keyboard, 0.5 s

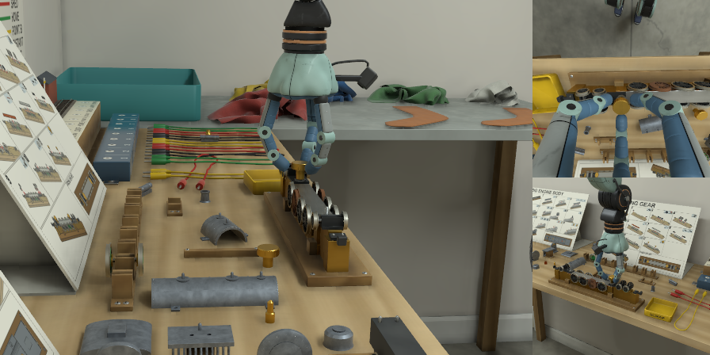R 53 220 1031, 0 100 0, -40 0 -92, 30, tips 0 -23 147, 20 11 147, -20 12 147. Base. Camera 304, 1 23 97, 100 -3 0

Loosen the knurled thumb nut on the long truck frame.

> e60
